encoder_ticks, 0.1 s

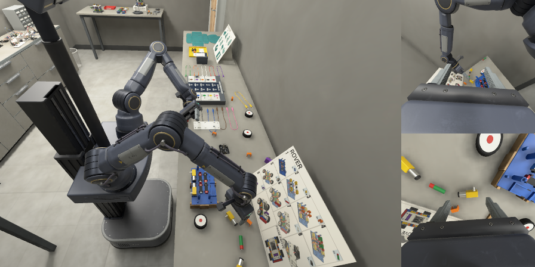R joints -9 52 -35 74 9 55 -46, 568 -313 82, 0 0 -100, -47 88 0, 84. L joints 53 47 55 119 46 48 2, 388 37 264, 1 -100 0, -71 -1 -71, 80. Torso joints 524. Base. Camera 379 -607 853, 7 70 -71, 100 -5 4
1947,2637,1651,2891,2151,2673,1520,84,2646,2583,2670,3406,2576,2599,2072,80,524,0,0,2048

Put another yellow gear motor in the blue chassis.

1944,2643,1645,2892,2159,2670,1516,84,2646,2584,2669,3406,2575,2599,2072,80,524,0,0,2048
